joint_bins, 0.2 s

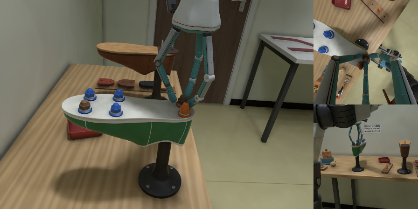R joints 115 44 -111 98 -75 83 57, 520 -160 232, 0 0 -100, -99 12 0, 26, tips 0 -19 200, 17 10 200, -17 10 200. Torso joints 331. Camera 663 265 477, -17 -84 -51, -98 15 9

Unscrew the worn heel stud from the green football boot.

128 128 128 128 128 128 128 24 128 133 128 123 125 128 132 125 128 128
